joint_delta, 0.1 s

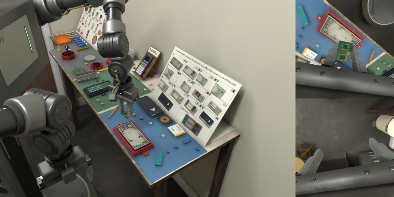R joints 110 51 -121 131 -70 0 -146, 400 -330 178, 0 0 -100, 73 68 0, 110. L joints 110 -3 -125 99 -54 14 -106, 487 36 168, 2 5 -100, -90 44 0, 32. Torso joints 785. Base. Camera 666 -714 797, -10 80 -60, 99 12 0

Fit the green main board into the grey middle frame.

L503469471436528531318498
